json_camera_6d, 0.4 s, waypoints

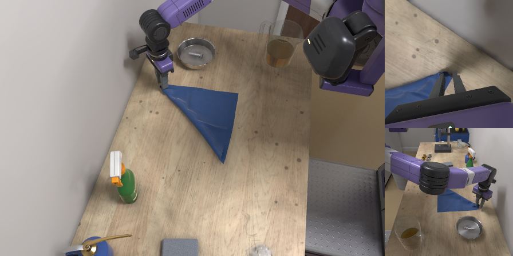R -109 -167 1178, 1 52 86, -53 -72 44, 22. Camera 950, -1 -52 -86
{"arm": {"position": [-0.109, -0.167, 1.178], "rotation": [-0.845, 0.462, -0.270, -0.535, -0.720, 0.443], "gripper": 0.022}}

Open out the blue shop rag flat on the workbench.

{"arm": {"position": [-0.063, -0.179, 1.142], "rotation": [-0.976, 0.193, -0.105, -0.220, -0.834, 0.506], "gripper": 0.022}}
